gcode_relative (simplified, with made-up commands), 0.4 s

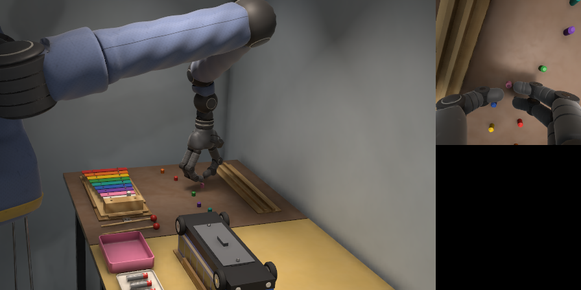R 816 -80 30, 0 0 -100, -99 15 0, 15, tips 0 -19 158, 15 18 160, -15 18 160. Base. Camera -525 -1239 719, 74 60 -31, 65 -76 6

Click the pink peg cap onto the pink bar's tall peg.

G91 G1 X0.7 Y0.3 Z-22.0 A0.0 B0.0 C0.0 S13.6
M100 (thumb) 0.0 1.9 0.0
M100 (index) 0.0 -2.1 0.1
M100 (middle) 0.0 -1.8 -0.1
